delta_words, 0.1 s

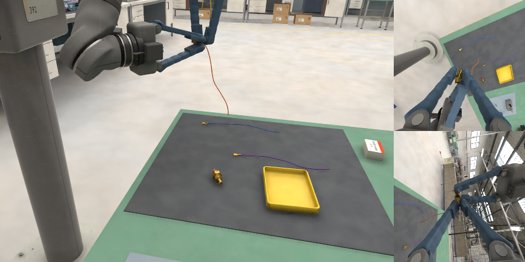R 5 134 707, 81 0 58, 0 -100 0, 2. L 18 129 744, -4 100 -4, 73 0 -68, 16. Camera 365, 1 46 89, 100 -3 0

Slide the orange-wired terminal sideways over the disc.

R right 4 near 3 close 2 L left 1 near 1 tipaway 0 close 16
